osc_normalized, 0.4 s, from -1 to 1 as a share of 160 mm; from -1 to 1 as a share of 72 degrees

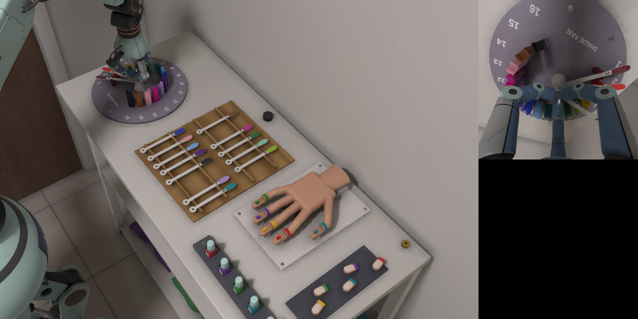R 482 301 854, 1 2 -100, 2 100 2, 10, tips 0 -12 133, 11 7 132, -11 7 133. Base. Camera 78 -766 1829, 37 52 -77, 82 -57 0

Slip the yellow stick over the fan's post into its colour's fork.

[0.000, 0.000, -0.059, 0.000, 0.000, 0.000, 1.00, 0.000, -0.006, 0.005, 0.007, -0.005, 0.005, 0.000, 0.000, 0.000, 0.000, 0.000, 0.000]
